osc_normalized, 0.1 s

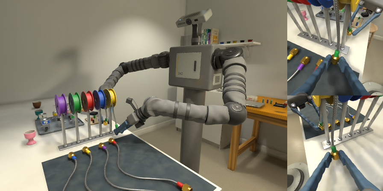R 565 -252 46, 39 66 -64, 90 -40 14, 24. L 581 -78 48, 29 -72 -63, -95 -26 -15, 24. Camera 1012 597 407, -65 -73 -21, -75 67 0

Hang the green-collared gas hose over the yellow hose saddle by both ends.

[0.003, 0.011, -0.004, 0.011, -0.002, 0.004, 0.99, 0.001, -0.012, -0.002, -0.014, -0.001, 0.007, 1.00]
